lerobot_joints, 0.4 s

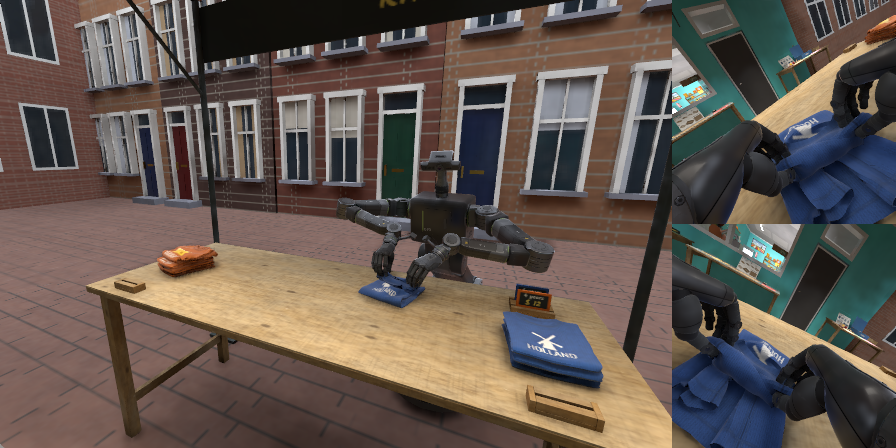R joints 103 35 -108 126 22 -73 110, 515 -44 52, 34 22 -91, 94 2 35, 12, tips 15 34 124, 21 61 126, 4 61 125, -12 61 121, -28 62 109. L joints 78 48 -77 123 27 -59 75, 533 81 54, 29 -28 -91, -91 20 -36, 10, tips 15 -35 124, 21 -59 125, 4 -60 125, -12 -60 121, -28 -61 109. Torso joints 184. Base. Camera 1596 555 545, -76 -61 -22, -63 78 0
{"right_j1.pos": 103.4, "right_j2.pos": 35.2, "right_j3.pos": -107.7, "right_j4.pos": 125.7, "right_j5.pos": 22.2, "right_j6.pos": -72.6, "right_j7.pos": 110.0, "right_grip.pos": 12, "right_thumb_x.pos": 15.3, "right_thumb_y.pos": 34.2, "right_thumb_z.pos": 124.3, "right_index_x.pos": 21.1, "right_index_y.pos": 60.7, "right_index_z.pos": 125.5, "right_middle_x.pos": 4.0, "right_middle_y.pos": 61.0, "right_middle_z.pos": 125.4, "right_ring_x.pos": -12.1, "right_ring_y.pos": 60.8, "right_ring_z.pos": 121.4, "right_little_x.pos": -28.0, "right_little_y.pos": 61.6, "right_little_z.pos": 109.3, "left_j1.pos": 77.6, "left_j2.pos": 48.0, "left_j3.pos": -77.3, "left_j4.pos": 123.1, "left_j5.pos": 26.6, "left_j6.pos": -58.6, "left_j7.pos": 75.1, "left_grip.pos": 10, "left_thumb_x.pos": 15.1, "left_thumb_y.pos": -34.5, "left_thumb_z.pos": 124.3, "left_index_x.pos": 21.0, "left_index_y.pos": -59.5, "left_index_z.pos": 125.0, "left_middle_x.pos": 4.1, "left_middle_y.pos": -59.7, "left_middle_z.pos": 125.4, "left_ring_x.pos": -12.3, "left_ring_y.pos": -59.9, "left_ring_z.pos": 121.3, "left_little_x.pos": -28.0, "left_little_y.pos": -60.7, "left_little_z.pos": 109.3, "t1.pos": 183.8, "forward.pos": 0.0, "left.pos": 0.0, "turn_left.pos": 0.0}

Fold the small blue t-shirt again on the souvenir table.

{"right_j1.pos": 104.8, "right_j2.pos": 35.8, "right_j3.pos": -105.2, "right_j4.pos": 126.5, "right_j5.pos": 33.5, "right_j6.pos": -71.4, "right_j7.pos": 107.7, "right_grip.pos": 27, "right_thumb_x.pos": 15.0, "right_thumb_y.pos": 24.1, "right_thumb_z.pos": 124.4, "right_index_x.pos": 21.1, "right_index_y.pos": 69.2, "right_index_z.pos": 125.4, "right_middle_x.pos": 4.0, "right_middle_y.pos": 69.4, "right_middle_z.pos": 125.3, "right_ring_x.pos": -12.1, "right_ring_y.pos": 70.2, "right_ring_z.pos": 121.4, "right_little_x.pos": -27.0, "right_little_y.pos": 71.9, "right_little_z.pos": 109.3, "left_j1.pos": 80.9, "left_j2.pos": 48.0, "left_j3.pos": -77.1, "left_j4.pos": 123.8, "left_j5.pos": 38.8, "left_j6.pos": -63.2, "left_j7.pos": 72.6, "left_grip.pos": 28, "left_thumb_x.pos": 14.6, "left_thumb_y.pos": -23.7, "left_thumb_z.pos": 124.7, "left_index_x.pos": 21.0, "left_index_y.pos": -69.3, "left_index_z.pos": 125.2, "left_middle_x.pos": 4.1, "left_middle_y.pos": -69.5, "left_middle_z.pos": 125.3, "left_ring_x.pos": -12.3, "left_ring_y.pos": -69.8, "left_ring_z.pos": 121.3, "left_little_x.pos": -28.0, "left_little_y.pos": -72.1, "left_little_z.pos": 109.3, "t1.pos": 183.8, "forward.pos": 0.0, "left.pos": 0.0, "turn_left.pos": 0.0}
